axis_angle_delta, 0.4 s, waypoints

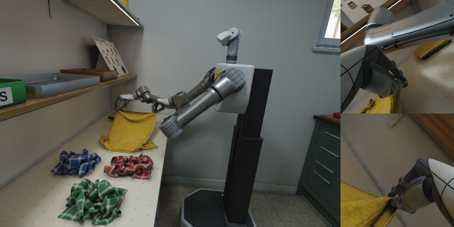R 790 -95 955, 48 5 -87, 76 48 45, 0, tips 17 42 135, 26 54 136, 5 52 136, -11 52 131. L 510 -100 959, 44 -14 -89, -85 27 -46, 0, tips 19 -52 132, 27 -58 136, 4 -57 135, -11 -52 131. Base. Camera 329 1206 1313, 6 -96 -26, -99 -8 7

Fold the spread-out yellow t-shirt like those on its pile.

right position: 0.1 -0.3 1.2; rotation: 0.11 -0.99 0.00 2.7; gripper: 0.0; thumb: 0.6 4.1 -2.1; index: -0.8 -2.3 -1.2; middle: 0.0 -1.3 -0.7; ring: 0.0 0.1 0.0
left position: -0.3 -0.4 1.3; rotation: -0.20 -0.97 -0.10 2.9; thumb: 0.3 -2.9 -1.7; index: -0.7 2.4 -1.2; middle: 0.1 1.1 -0.6; ring: 0.0 0.0 0.0
base: 0.0 0.0 0.0
